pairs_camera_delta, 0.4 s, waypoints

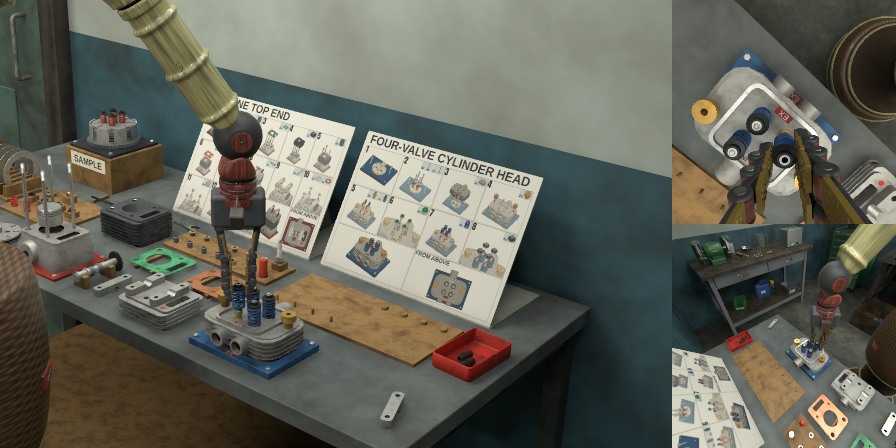R -170 109 1824, -3 92 39, -99 2 -11, 21. Base. Camera 929, 3 -92 -38

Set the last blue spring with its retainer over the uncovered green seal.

position x=-1 y=+17 z=+6 rotation rx=+0.1 ry=+0.2 rz=-0.1 grip=-21 | base forward=+0 left=+0 turn_left=+0.0
